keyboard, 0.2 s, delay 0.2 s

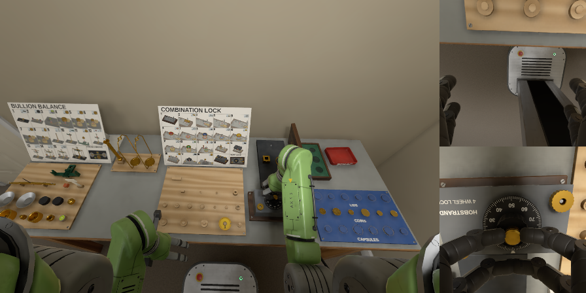R 219 695 293, 0 100 0, -100 0 3, 12, tips 18 -14 130, 18 14 131, -18 5 128, -18 -5 128. L -183 669 88, 0 100 0, 100 0 -2, 126, tips 18 74 147, 18 -74 147, -18 -74 147, -18 74 147. Base. Camera 789, 0 79 61, 100 0 0

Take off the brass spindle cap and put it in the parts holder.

R> r4 x12
